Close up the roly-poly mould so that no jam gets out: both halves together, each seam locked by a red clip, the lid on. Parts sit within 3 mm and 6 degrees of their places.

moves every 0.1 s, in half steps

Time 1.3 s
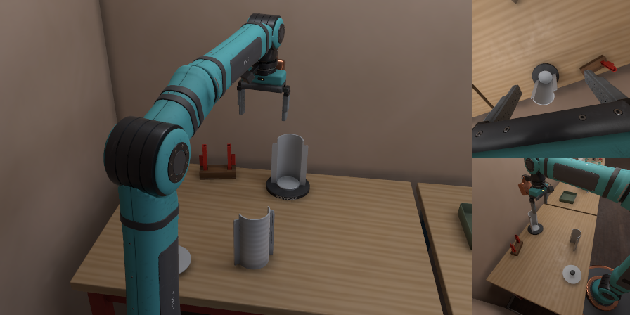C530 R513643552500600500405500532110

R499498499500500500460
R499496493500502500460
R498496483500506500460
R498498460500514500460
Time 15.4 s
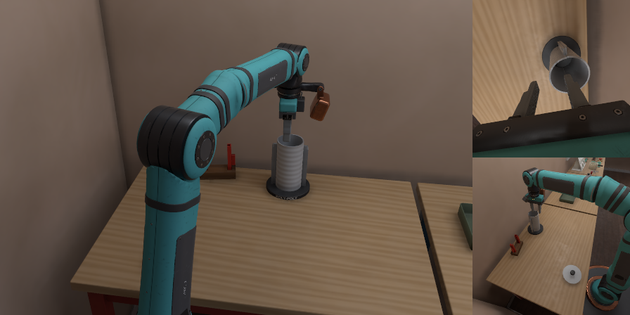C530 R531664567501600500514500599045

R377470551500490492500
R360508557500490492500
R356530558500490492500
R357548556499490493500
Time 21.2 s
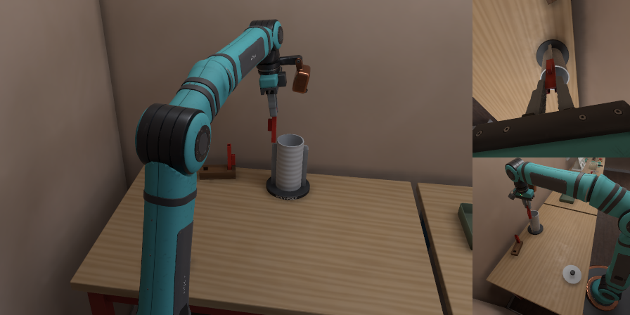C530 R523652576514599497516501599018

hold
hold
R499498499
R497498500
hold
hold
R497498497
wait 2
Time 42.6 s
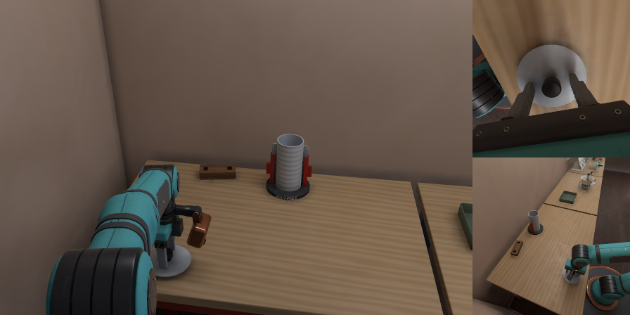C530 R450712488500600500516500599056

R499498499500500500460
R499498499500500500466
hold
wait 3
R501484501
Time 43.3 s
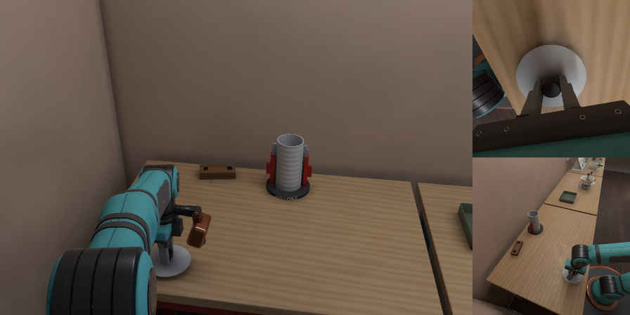C530 R450712488500600500516500599028

R507468504
R524442522
R544424543
R568412568
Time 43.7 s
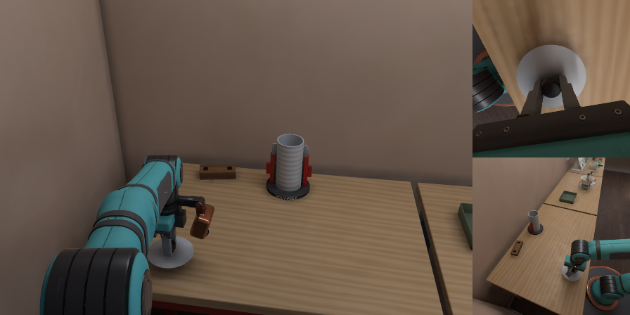C530 R453705491500600500516500599028

R585410585
R597414595
R601420600
R605424604
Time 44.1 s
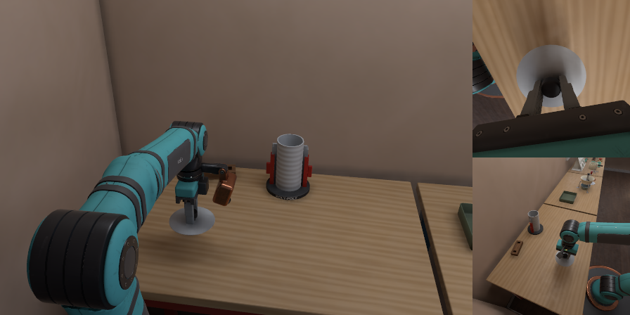C530 R468691506499600500516500599028

R607428605
R608430607
R608434607
R608438607
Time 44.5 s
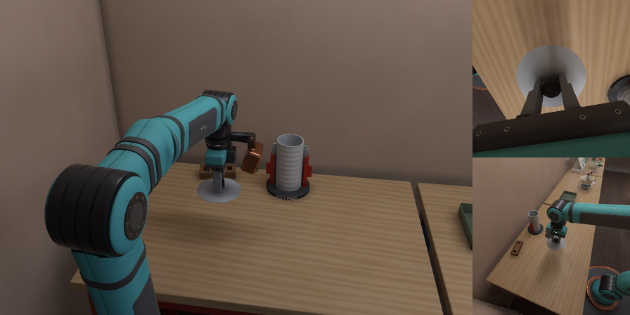C530 R483681521500600499516501599028

R611440607
R611444607
R611446610
R611450610
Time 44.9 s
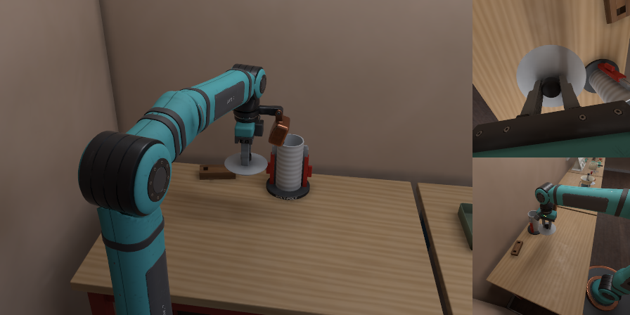C530 R504670542500600499516501599028

R612454611
R612460611
R612468611
R605484604
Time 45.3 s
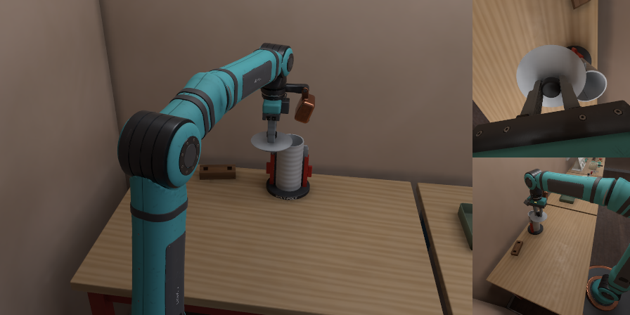C530 R520664558500600499516501599028

R593500591
R565516562
R536524535
R514518512
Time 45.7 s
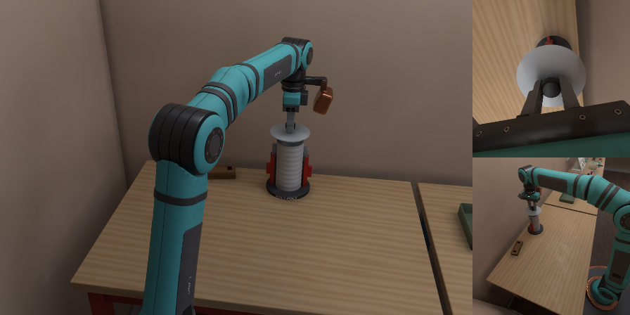C530 R536665573500600499516501599028

R503510503
hold
hold
hold
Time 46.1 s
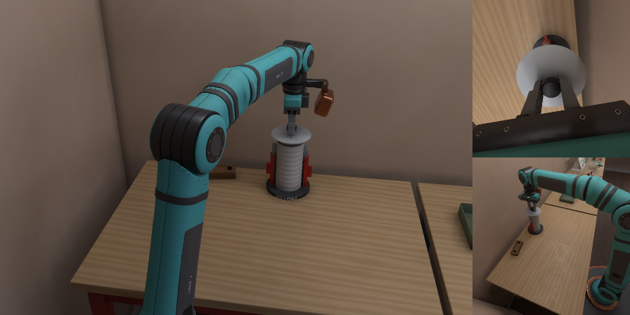C530 R536667574500600500516500599028

hold
R497502497
R499508499
R499514499
R499514499
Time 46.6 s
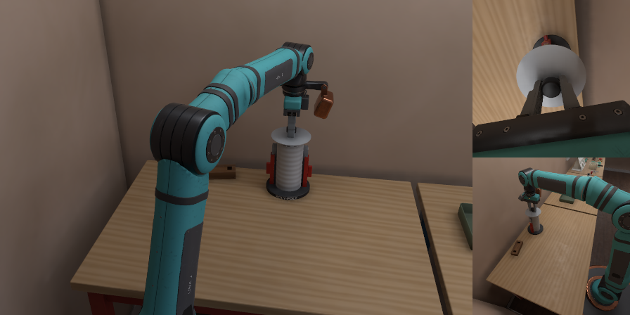C530 R536669574500600500516500599028

R499516499
R499514499
R499516499
R499514499
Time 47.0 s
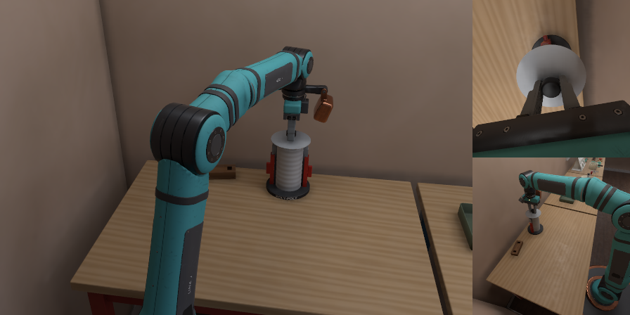C530 R536671574500600500516500599028

hold
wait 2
R499506499500500500516
hold
hold
